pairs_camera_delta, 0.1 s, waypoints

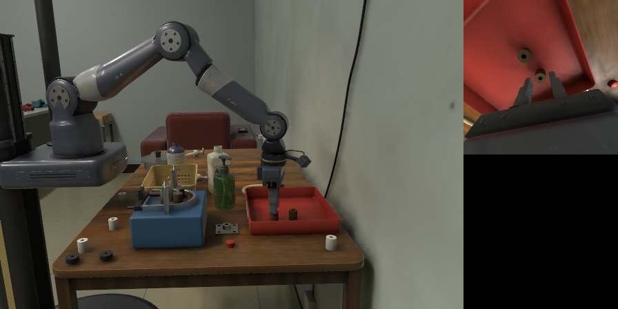R 117 142 1006, 2 97 22, -25 22 -94, 36. Base. Camera 414, -2 -97 -23

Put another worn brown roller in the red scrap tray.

position x=-10 y=-17 z=-4 rotation rx=+0.0 ry=+0.1 rz=+0.0 | base forward=+0 left=+0 turn_left=+0.0
